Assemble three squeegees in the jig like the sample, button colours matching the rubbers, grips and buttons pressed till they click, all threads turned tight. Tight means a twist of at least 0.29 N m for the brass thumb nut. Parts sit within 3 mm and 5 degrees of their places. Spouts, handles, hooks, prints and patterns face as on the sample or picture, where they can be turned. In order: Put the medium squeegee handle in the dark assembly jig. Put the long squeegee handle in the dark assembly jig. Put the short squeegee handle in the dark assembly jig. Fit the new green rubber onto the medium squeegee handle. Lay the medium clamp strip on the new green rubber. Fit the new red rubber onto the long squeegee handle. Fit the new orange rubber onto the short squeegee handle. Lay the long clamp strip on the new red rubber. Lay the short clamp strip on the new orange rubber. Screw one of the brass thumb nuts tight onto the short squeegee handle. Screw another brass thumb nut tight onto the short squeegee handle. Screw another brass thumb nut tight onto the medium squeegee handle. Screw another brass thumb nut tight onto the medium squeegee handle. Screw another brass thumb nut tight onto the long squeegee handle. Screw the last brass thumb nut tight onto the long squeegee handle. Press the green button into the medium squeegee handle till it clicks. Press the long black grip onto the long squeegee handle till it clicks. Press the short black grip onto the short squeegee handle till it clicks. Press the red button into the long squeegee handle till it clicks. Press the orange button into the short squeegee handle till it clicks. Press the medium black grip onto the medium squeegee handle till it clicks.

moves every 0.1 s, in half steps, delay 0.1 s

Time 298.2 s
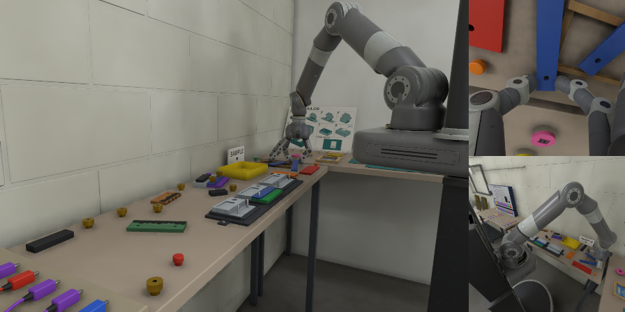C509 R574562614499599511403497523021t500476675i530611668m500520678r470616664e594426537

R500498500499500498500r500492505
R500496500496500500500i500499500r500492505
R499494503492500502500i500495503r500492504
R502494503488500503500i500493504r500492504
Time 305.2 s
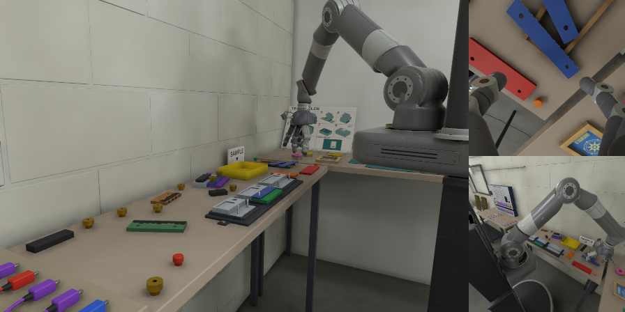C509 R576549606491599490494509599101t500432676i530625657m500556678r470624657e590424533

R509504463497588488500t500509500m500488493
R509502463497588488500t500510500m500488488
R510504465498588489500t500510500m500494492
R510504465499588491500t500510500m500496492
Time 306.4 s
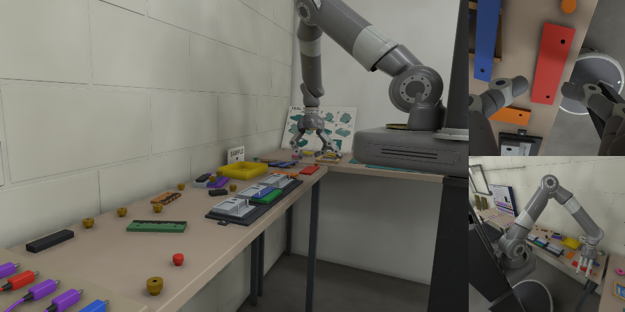C509 R582553583501600499594499465045t500462666i530622658m500531661r470624658e564423509

R503530494m500503501
R499522498500502500500r500503497
R500510500
hold
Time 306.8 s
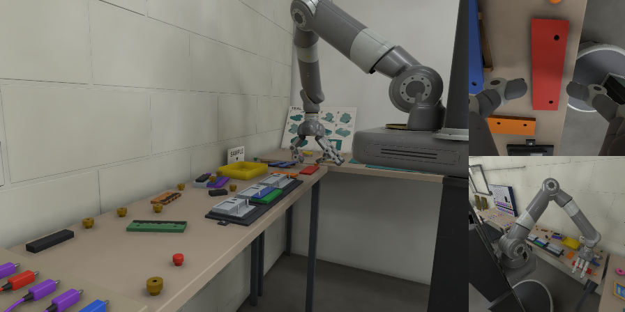C509 R582559582501600499589498455050t500462660i530624657m500536662r470622660e560427509

R500500500
hold
R500506500
R503514501
R503526501
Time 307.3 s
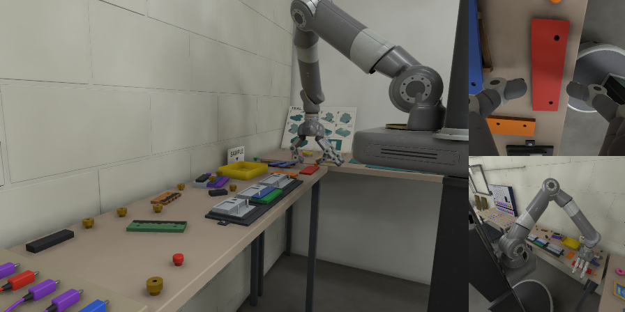C509 R583559582501600499589498455051t500462660i530624657m500536662r470622659e560427510

R502538499
R502538499
R501526502
R500514500
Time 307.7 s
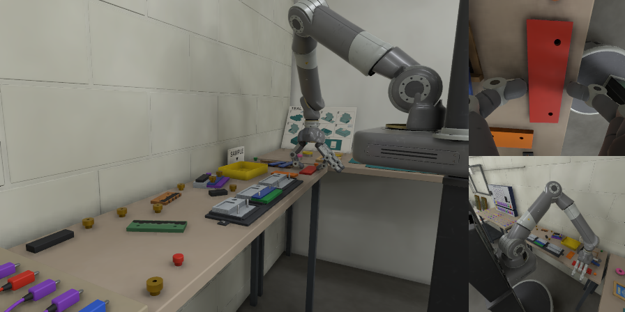C509 R583566582501600499589498455051t500462660i530624657m500536662r470622659e559431513

hold
hold
Rt500505499m500495499r500503497
hold
R500508500m500495499
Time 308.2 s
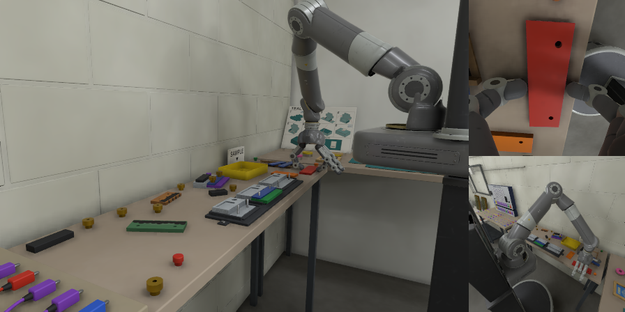C509 R583568582501600499589499455049t500463659i530624657m500535661r470622659e559431514

Rt500499501m500499500r500503497
Rt500500501i500496503m500497499r500501499
Rt500501500i500493506m500495499r500496503
Ri500492506r500493506
Rt500504499i500492506m500493498r500493506
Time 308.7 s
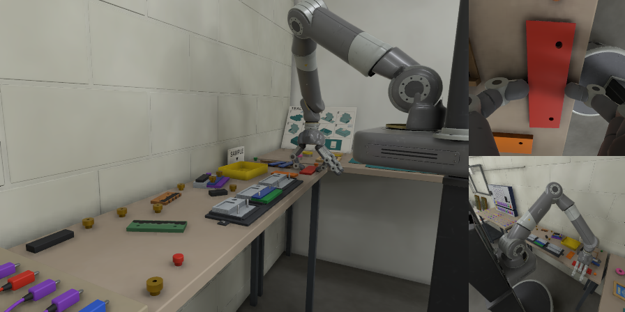C509 R583568582501600499589499455045t500465658i530621660m500533660r470619662e559432514

R499502498i500492506r500495504
R499496498i500492505r500495503
R502490499t500504499i500492505r500497502
R502484499i500492505r500498501
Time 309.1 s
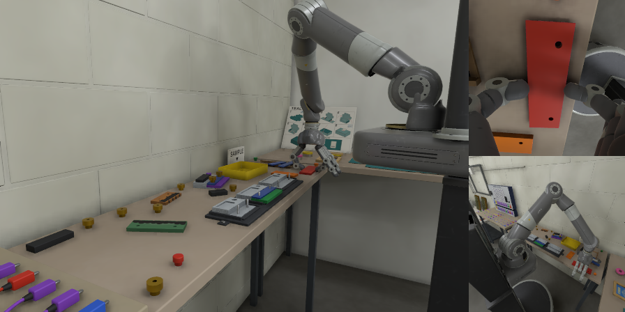C509 R583568582501600499589499455043t500465658i530611667m500532660r470610669e559431514

R500478500t500504499i500492505m500495499r500496503
R500472500t500504499i500492504r500497502
R500468500t500504499i500492504m500496499
R500468500t500504499i500494503m500495499r500501499
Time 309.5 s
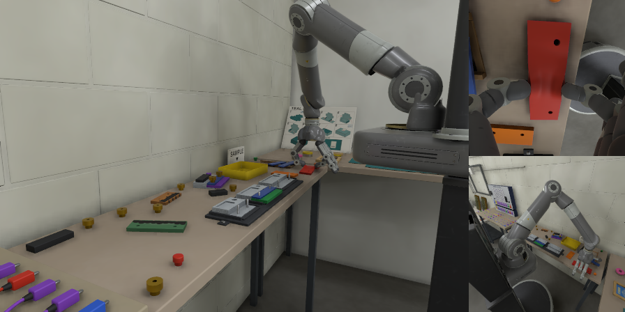C509 R583563582501600499589499455038t500467657i530601673m500529659r470607671e560429512

R497462495500494500500
R493448488500484500500i500499501m500496499r500506496
R488448475500466500500t500502500i500503499m500498500r500507495
R479462459498444501500t500501500i500507496m500499500r500509494
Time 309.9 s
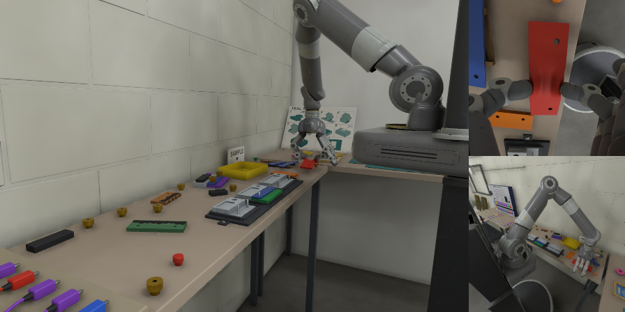C509 R583556581501600500591499458036t500469657i530596676m500528659r470603673e562423506

R472480447498428501500i500510494m500499500r500510493
R468494440498418501500i500512493m500499500r500511492
R466500437500414500500i500511493m500499500r500510493
R466500437498416501500i500509494m500499500r500509493
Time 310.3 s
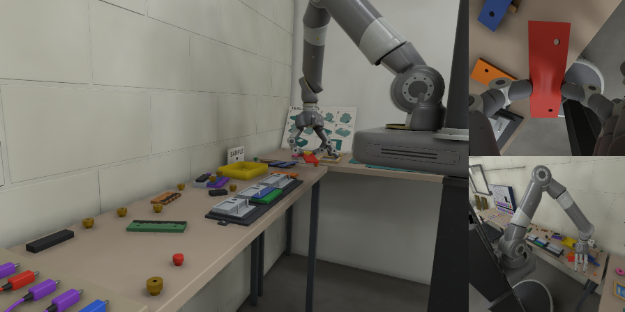C509 R577549570501600500599499512037t500469658i530606670m500529660r470611669e571412498

R468500436498416501500t500500499i500508495m500500499r500507494
R468500436498414501500i500506496r500505496
R466500437498414501500i500504497r500502499
R466500437498416501500i500503498m500499500
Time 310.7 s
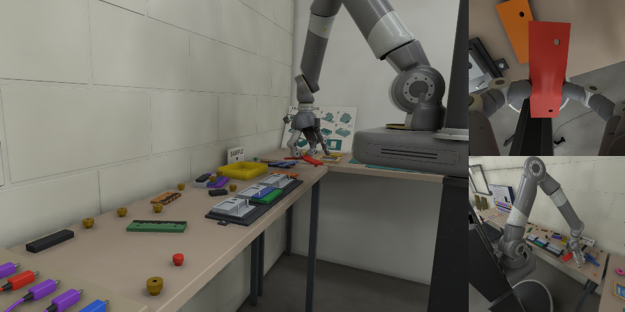C509 R569549555500600500570500571039t500468657i530617663m500530660r470620661e579405491

R466500437500416500500t500501500m500497500r500500499
R468498436501414502500t500502500i500498502m500496499r500498501
R468498436499414503500i500498502r500495504
R467500438498416501500i500498502r500494504
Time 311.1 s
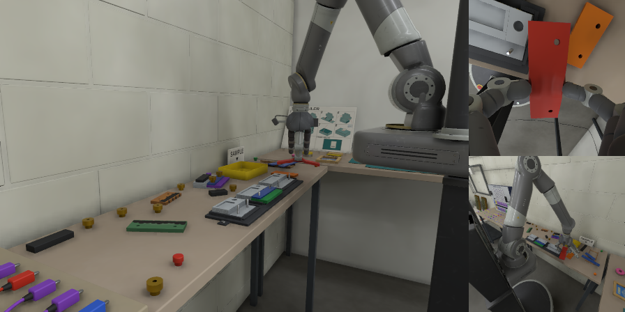C509 R561549541500600501511499599039t500468658i530620661m500530661r470619661e586400487

R467500438500416500500m500498499r500495504
R466500437500416500500t500501500i500501499r500498501
R469500437500418500500r500502499
R470502443501424502500i500502498m500499500r500503498
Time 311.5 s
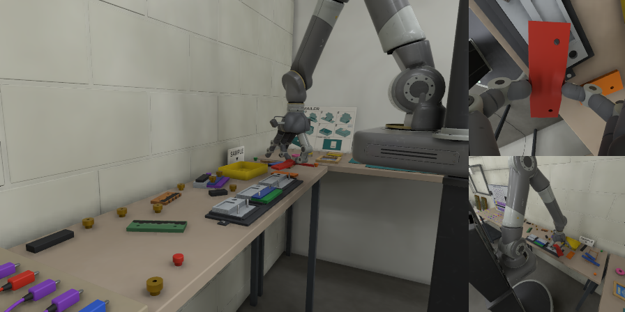C509 R555549529499600501455499589038t500468658i530618663m500530660r470614665e590398483

R475506452498436501500i500501499r500504497
R483512466498454501500r500503498
R489518481500474500500r500503498
R497522490500490500500i500501499r500503498
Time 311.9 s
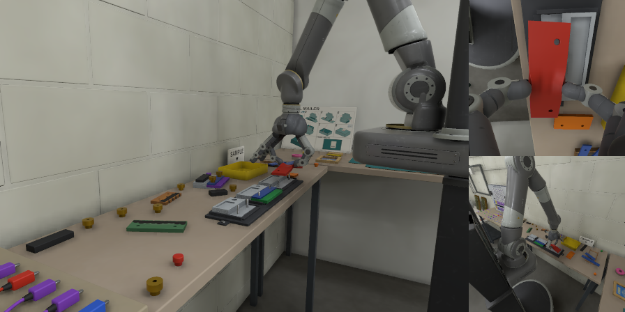C509 R548550517499600501413498550039t500468658i530619662m500530661r470618663e590398482

R499518498
R501508502i500502499r500502498
Rr500502498
Ri500501499
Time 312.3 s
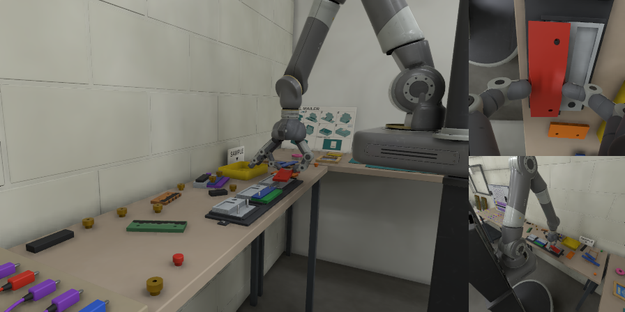C509 R548554516499600501411499545039t500468658i530620661m500530661r470621661e587399483

Rr500500499
R500502500
R499504498
R501506497r500501500
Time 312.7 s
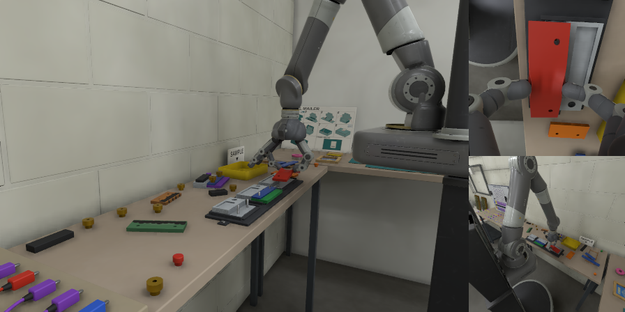C509 R548554515499600501411498546039t500468658i530621660m500530661r470621660e587399483

R500506500
R500508500
R502512499
R502514499r500501499
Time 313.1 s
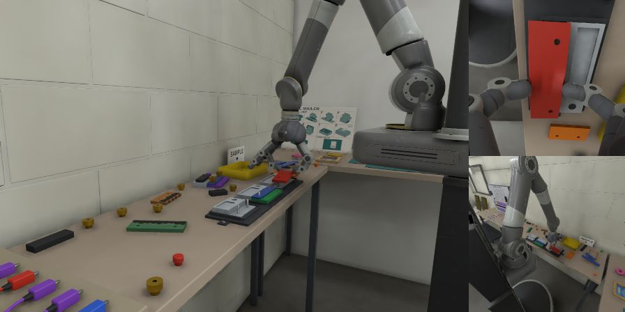C509 R548555515499600501411498546039t500468658i530621660m500530661r470622659e586400484

R500514500
R500512500
R502512499r500499501
R502514499
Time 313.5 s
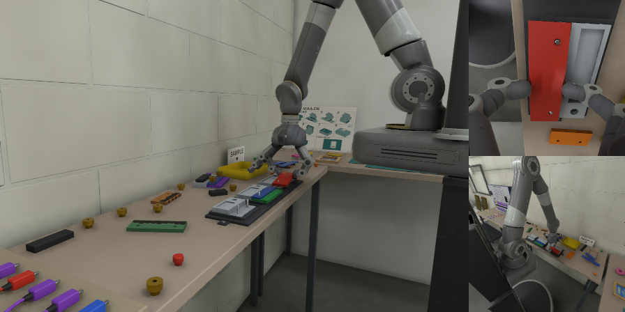C509 R548558515499600501411499546039t500468658i530621660m500530661r470623659e583401486

R500514500
R500510500r500500499
hold
hold
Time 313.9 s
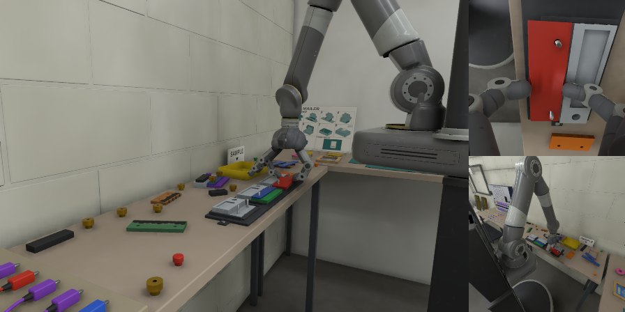C509 R548561515499600501411499546039t500468658i530621660m500530661r470622660e581403487

Rr500501500
hold
Rt500501500m500499500
Rt500500501m500499500r500500499
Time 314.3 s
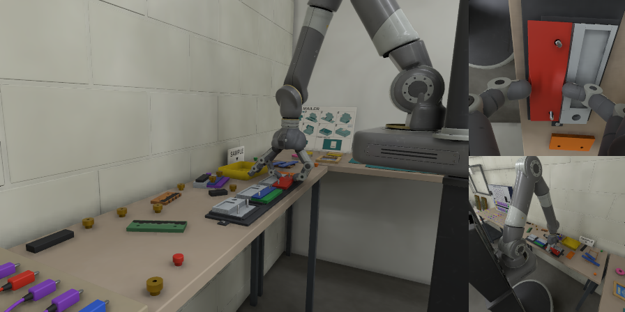C509 R548561515499600501411498546039t500468658i530621660m500530661r470623658e581403487

Rt500498500m500502500r500499500
Rt500497500m500503500r500501499
Rt500496500m500504500r500500499
Rt500495501i500501499m500505502r500501500
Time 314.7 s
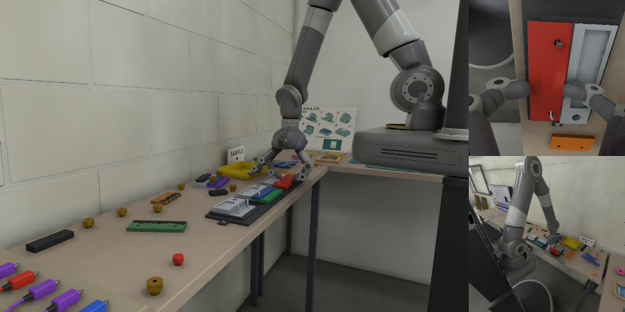C509 R548561515499600501411498546043t500466659i530621660m500532661r470622659e581403487

Rt500496502i500502498r500501499
Rt500498501i500503498
R501494502r500499500
R501484502i500501499r500505496
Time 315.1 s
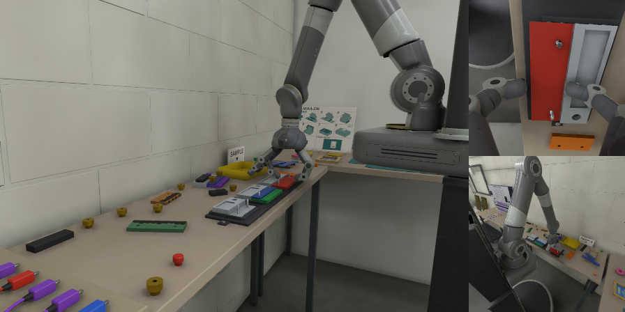C509 R548561515498600501411498546049t500462660i530622659m500535662r470623658e581402487

R501476506500506500500r500505496
R500472516500518500500m500500499
R503476533500536500500i500501499r500503497
R506484550499554498500
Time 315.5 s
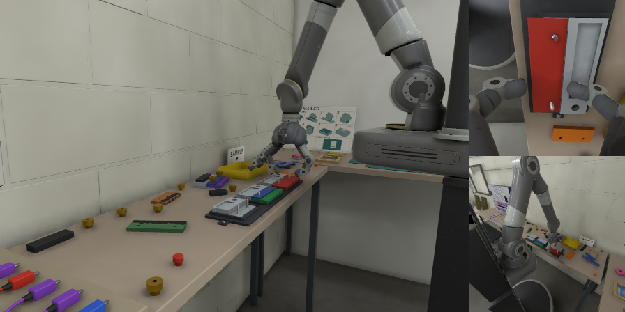C509 R548557516498600501413498549051t500462660i530624658m500537663r470623659e585400485

R508492562499568498500r500501499e481508504
R509498571500578500500
R509500576502582499500
R511500579502584499500
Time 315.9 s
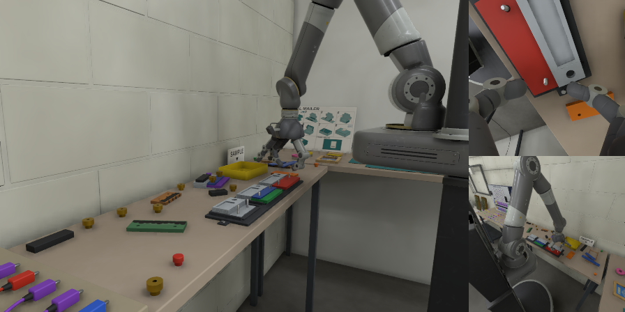C509 R550554530499600501450499586051t500462660i530624657m500536662r470625657e582402486

R510500577500584500500
R510500577500584500500
R510500573502578499500
R509504564502570499500
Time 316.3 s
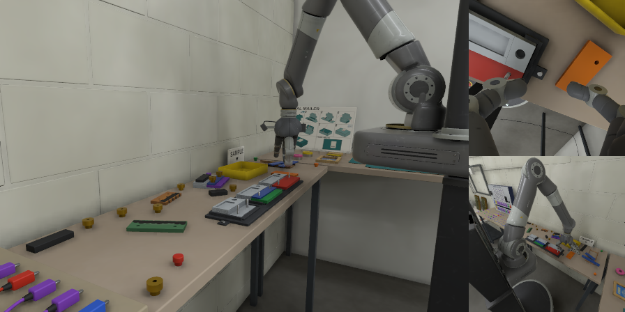C509 R552554547500600500513500599051t500462660i530624657m500536662r470625657e575407491

R507508552503556501500
R505512536503538501500
R503516521502522499500
R502520508
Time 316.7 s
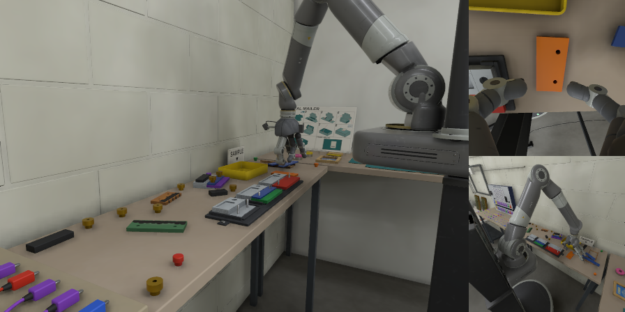C509 R554555558501600501552499586051t500462660i530624657m500536662r470625657e568412495

R501518502
hold
hold
hold
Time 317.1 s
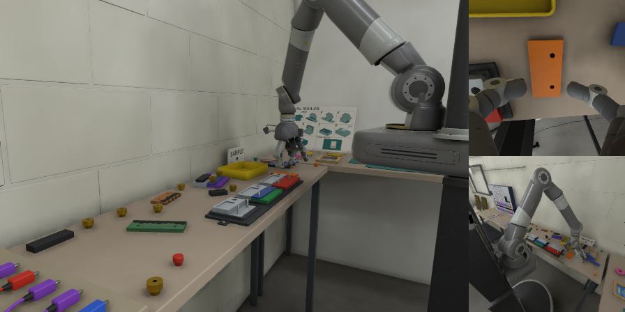C509 R554559560501600501557498582051t500462660i530624657m500536662r470625657e566415497

hold
R499510498
R499520498
R500534500500502500500
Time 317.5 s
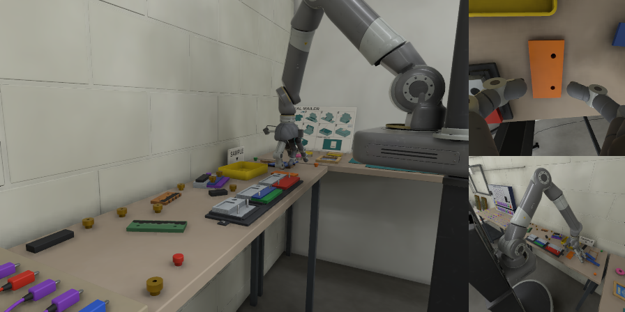C509 R554560560501600501557498582051t500462660i530624657m500536662r470625657e566415497

R500540500
R501532502
R500520500
R500508500
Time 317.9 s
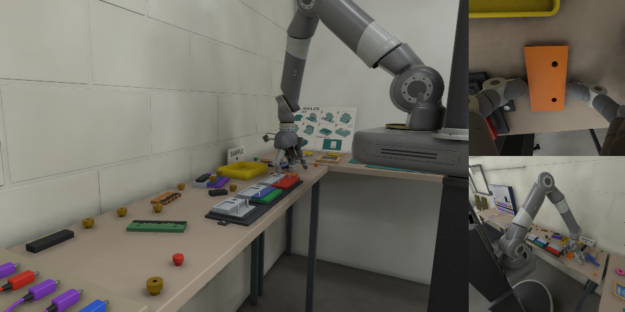C509 R554568560501600501558498582051t500462659i530624657m500536662r470625657e563419501

Rm500499501
Rt500499502
hold
Rt500504500m500495499
R500508500t500505499
hold
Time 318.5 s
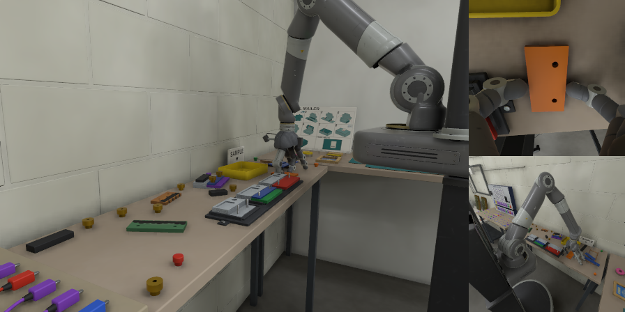C509 R554568560501600501558499582047t500463659i530624657m500534661r470625657e563419501

Rt500499501m500501500
Rt500500501i500497503m500498500r500497503
Rt500502500i500493506m500495499r500493506
Ri500493506r500493506
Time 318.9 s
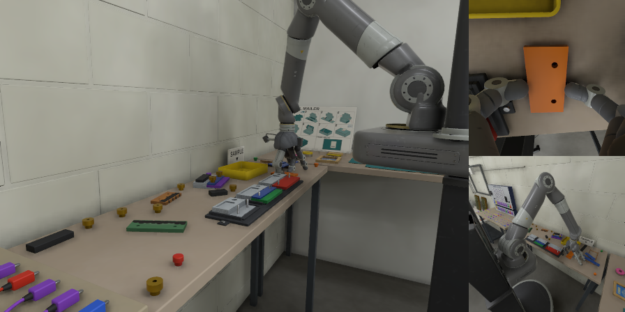C509 R554568560501600501558499582045t500464658i530623658m500533660r470624658e563419501

Rt500504499i500492506m500494498r500492506
Ri500492506r500492506
R502500499i500492506r500492506
R501494497
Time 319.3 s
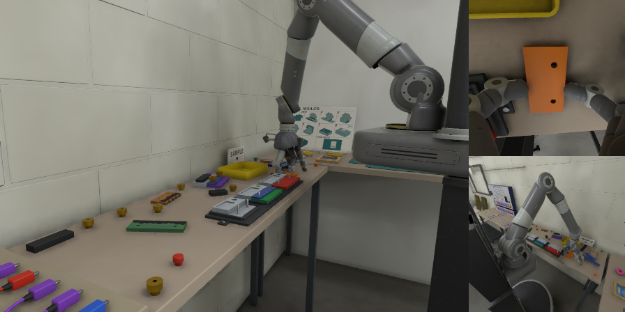C509 R554568560501600501558498582044t500465658i530616664m500532660r470616664e563419501

R501488497i500492505r500492505
R499482498t500505499i500492505m500494499r500492505
R500474500i500492505r500492505
R500470500t500504499i500492505r500492504
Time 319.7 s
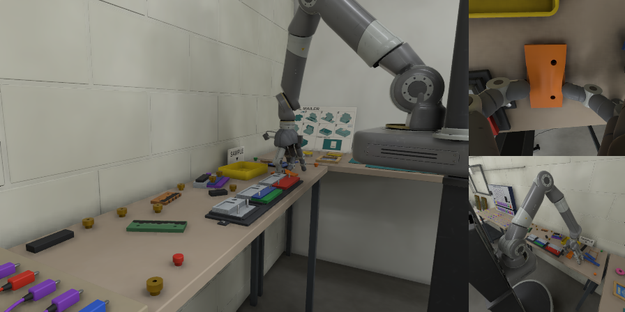C509 R554565560501600501558498582039t500467658i530607670m500529659r470607670e564418500

R500470500t500504499i500493504m500495499r500494503
R499468498500498500500m500496499r500496502
R495458487500494500500t500502500i500499500m500498500
R490448471500488500500i500503498m500499500r500503498
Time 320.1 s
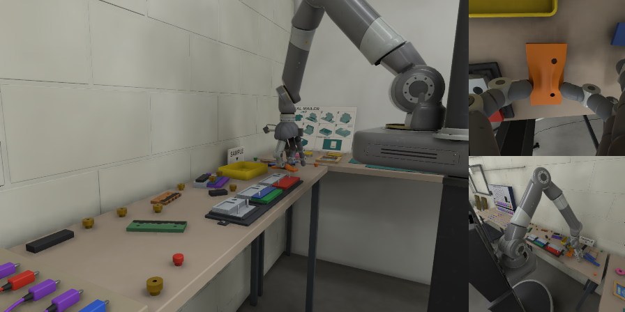C509 R554559560501600501557498582035t500469657i530600674m500527659r470600674e566414496

R482456444500478500500t500501500i500508495m500500501r500507496
R470472420500468500500i500510494r500510494
R462488402499460498500i500511494r500511494
R460498389499454498500i500509494m500499499r500509494
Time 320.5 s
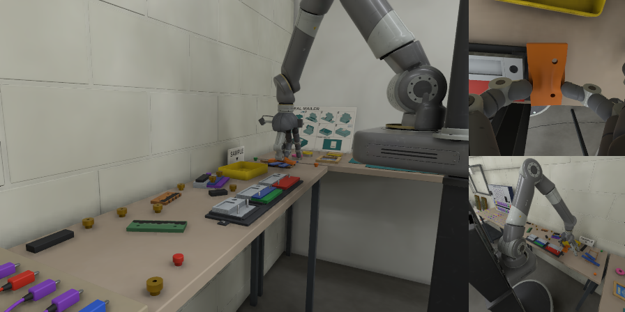C509 R550550548500600502543498590037t500469658i530606670m500529661r470606671e573406486

R459500388498454501500t500500499i500507495r500507495
R460500387498454501500i500507494m500499499r500507494
R460500387497454499500e513490454
R459500388499454498500m500499499r500509493
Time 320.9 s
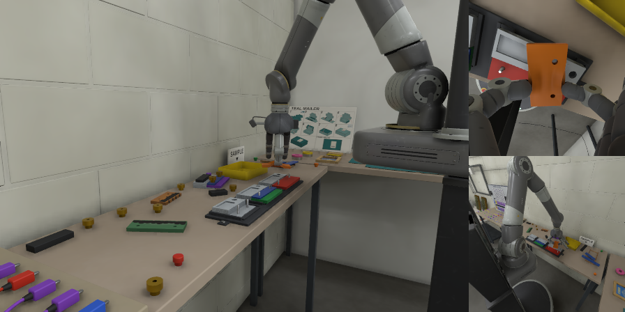C509 R539549520500600502504498600038t500468658i530615665m500530661r470615665e579402475

R458500386500454500500t500501500i500506495
R459500388498454501500
R461500388497454499500i500505496r500503497
R459500388497456499500
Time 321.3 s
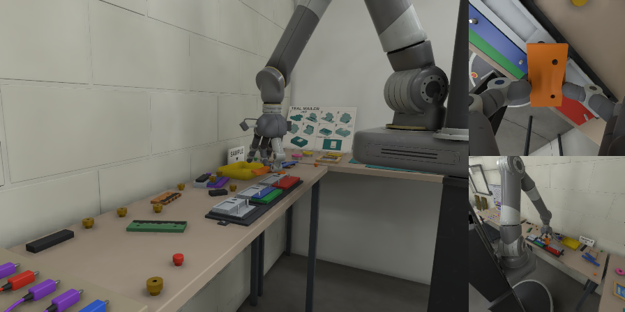C509 R530549495500600502469498595039t500468658i530619662m500530660r470621661e581400465

R458500386498456501500i500503497r500502498
R460500387498454501500
R461500388498454501500
R460500389498454501500i500499500
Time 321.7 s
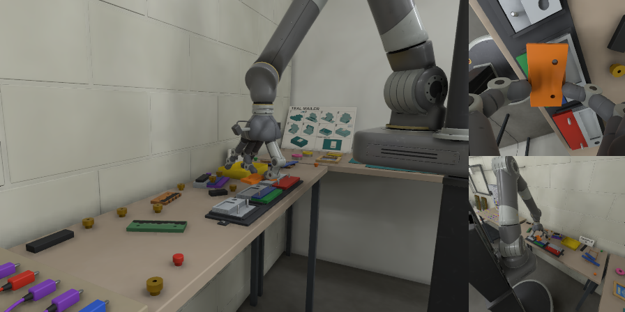C509 R521549470499600502438498578039t500468658i530622659m500530660r470619662e580401458

R462502397498458501500i500499500
R468504412500464500500
R477510435498474501500
R484516456498482501500
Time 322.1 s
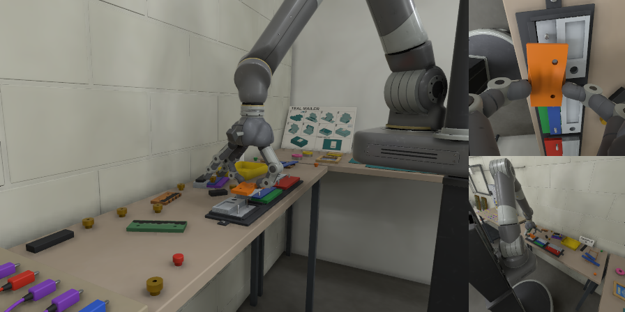C509 R514550451499600502419498558039t500468658i530621659m500530660r470619662e577404450

R493518479
R497518495
R500512500
hold
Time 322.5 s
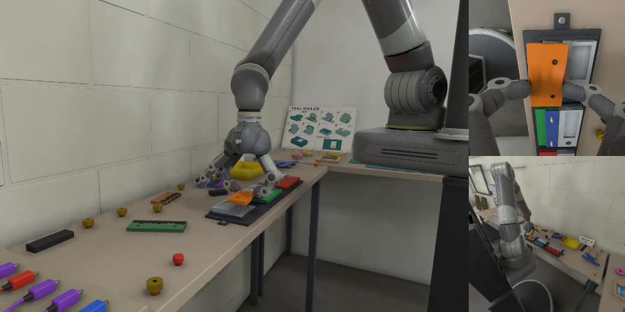C509 R511554444499600501414498551039t500468658i530621659m500530660r470619662e573407448

R501500502
hold
hold
hold
R501502502500496500500
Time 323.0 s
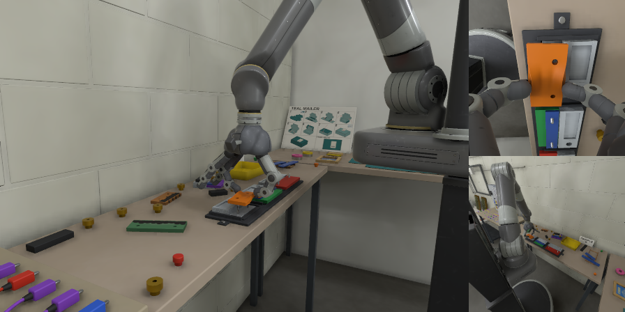C509 R511554444499600501414498552039t500468658i530621659m500530660r470619662e573407448

R502506503500492500500
R502508503
R501508502
R500510500
